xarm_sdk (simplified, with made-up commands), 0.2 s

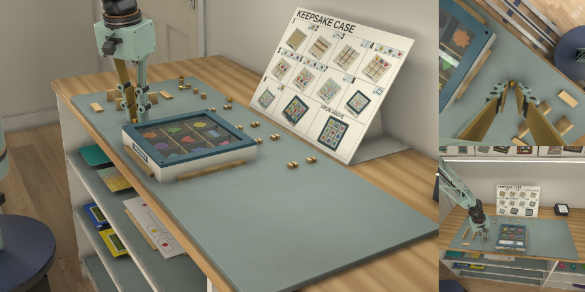R 44 -623 38, 11 -2 -99, 17 99 0, 21. Base. Camera -1074 -1293 546, 84 33 -43, 37 -93 0
arm.set_servo_cartesian([43.7, -622.7, 37.8, 180.0, 6.5, 170.2])
arm.set_gripper_position(101)
base.move(0.0, 0.0, 0.0)

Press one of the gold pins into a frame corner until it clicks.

arm.set_servo_cartesian([39.2, -622.4, 39.8, 179.7, 14.5, 170.2])
